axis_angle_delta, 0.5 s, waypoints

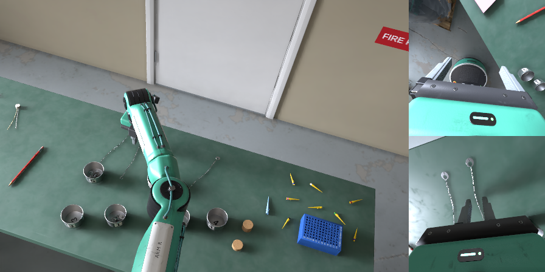R 756 -555 25, -1 1 -100, -76 -65 0, 25. L 665 8 192, 0 0 -100, 2 -100 0, 110. Camera -33 -263 1138, 51 -36 -78, -47 -88 10

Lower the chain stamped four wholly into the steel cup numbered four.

right position: 0.0 -0.1 -0.4; rotation: -0.77 -0.50 0.39 0.5
left position: -0.1 0.0 0.0
